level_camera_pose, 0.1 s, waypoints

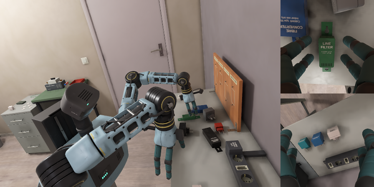R 5 458 428, 0 100 0, 51 0 86, 112, tips 19 -66 131, 19 66 131, -19 66 131, -19 -66 131. L 194 627 930, 14 99 -1, -7 0 -100, 50, tips 19 33 131, 19 -33 131, -19 -33 131, -19 33 131. Base. Camera 688, -9 43 90, 98 21 0
R501614357500600500551500586112t500500500i500500500m500500500r500500500 L549657482514599499493500400050t500500500i500500500m500500500r500500500 B500500500

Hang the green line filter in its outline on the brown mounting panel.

R501616357500600500551500586112 L549658483514599499493500400049
